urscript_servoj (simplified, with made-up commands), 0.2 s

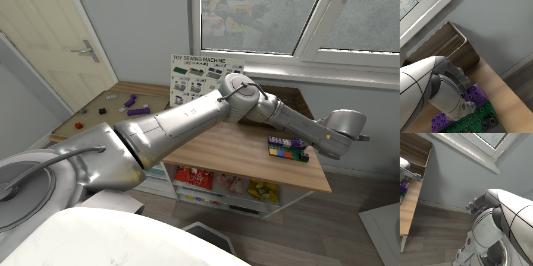R joints 36 125 -37 118 -84 48 -140, 463 -471 248, 0 0 -100, 97 -26 0, 104, tips 9 -10 133, 25 112 135, 7 113 135, -11 113 131. L joints 95 -2 -94 66 59 -77 106, 666 -243 50, 0 0 -100, -99 -16 0, 25, tips 15 -29 134, 25 -70 135, 7 -70 135, -11 -47 60. Torso joints 636. Base. Head 24 48. Camera 126 28 533, 61 27 -74, 41 -91 0
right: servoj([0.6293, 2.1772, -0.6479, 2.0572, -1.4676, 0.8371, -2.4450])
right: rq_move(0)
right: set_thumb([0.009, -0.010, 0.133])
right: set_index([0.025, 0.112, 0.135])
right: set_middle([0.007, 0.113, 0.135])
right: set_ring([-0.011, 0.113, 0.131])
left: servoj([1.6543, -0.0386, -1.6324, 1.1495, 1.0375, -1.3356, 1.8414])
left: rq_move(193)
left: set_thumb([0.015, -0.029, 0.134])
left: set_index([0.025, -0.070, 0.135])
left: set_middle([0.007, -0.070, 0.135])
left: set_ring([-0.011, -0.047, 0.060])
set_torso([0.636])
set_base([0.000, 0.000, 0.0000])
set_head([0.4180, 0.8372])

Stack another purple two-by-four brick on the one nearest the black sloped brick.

right: servoj([0.6272, 2.1718, -0.6444, 2.0533, -1.4695, 0.8411, -2.4454])
left: servoj([1.6373, -0.0495, -1.6434, 1.1309, 1.0290, -1.3232, 1.8400])
left: rq_move(229)
left: set_thumb([0.014, -0.064, 0.121])
left: set_index([0.023, -0.051, 0.129])
left: set_middle([0.006, -0.053, 0.127])
set_base([0.000, 0.000, -0.0003])
